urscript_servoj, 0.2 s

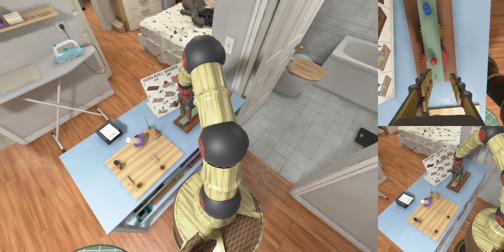R joints 31 22 34 88 -1 36 59, 519 -301 127, 0 -1 -100, -100 -2 0, 41. Torso joints 347. Base. Camera 29 139 967, 41 -38 -83, -68 -73 0
servoj([0.5489, 0.3768, 0.6006, 1.5327, -0.0193, 0.6247, 1.0217])
rq_move(176)
set_torso([0.347])
set_base([0.000, 0.000, 0.0000])

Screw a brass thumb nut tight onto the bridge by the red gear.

servoj([0.4850, 0.3110, 0.6421, 1.6228, -0.0013, 0.5668, 1.1146])
set_base([0.000, 0.000, 0.0002])
